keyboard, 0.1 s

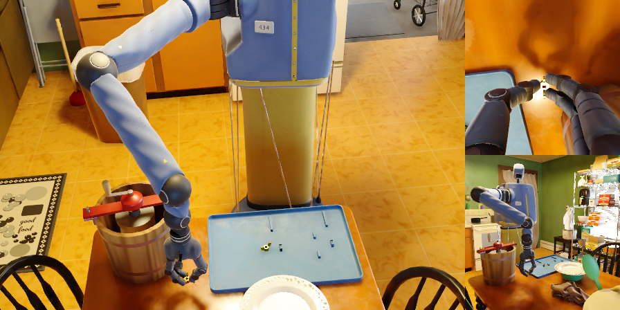R -212 1376 1112, 1 100 -1, -99 1 12, 6, tips 0 -15 177, 15 13 178, -15 15 178. Base. Camera 1436, -3 63 78, 100 5 0

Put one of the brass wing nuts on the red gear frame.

> r25 x6
